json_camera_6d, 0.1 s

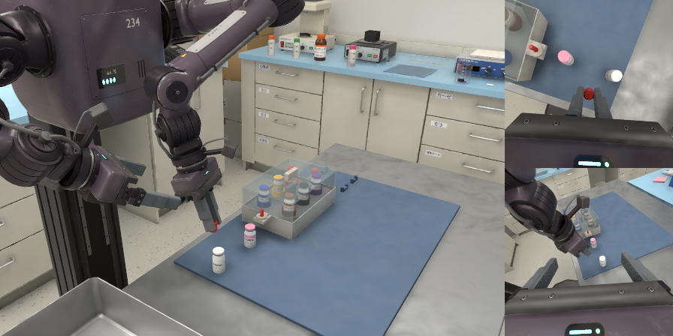R -164 28 754, 63 22 74, 62 44 -65, 110. L -81 109 912, 27 91 31, -35 40 -85, 17. Base. Camera 1420, 0 -90 -43
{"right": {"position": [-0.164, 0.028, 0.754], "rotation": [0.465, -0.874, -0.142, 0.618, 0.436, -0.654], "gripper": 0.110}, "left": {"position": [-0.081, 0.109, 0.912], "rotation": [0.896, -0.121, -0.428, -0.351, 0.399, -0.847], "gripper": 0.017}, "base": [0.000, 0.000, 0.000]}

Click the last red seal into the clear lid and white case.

{"right": {"position": [-0.164, 0.028, 0.754], "rotation": [0.465, -0.874, -0.141, 0.618, 0.435, -0.654], "gripper": 0.110}, "left": {"position": [-0.073, 0.094, 0.911], "rotation": [0.939, -0.186, -0.291, -0.192, 0.419, -0.887], "gripper": 0.011}, "base": [0.000, 0.000, 0.000]}
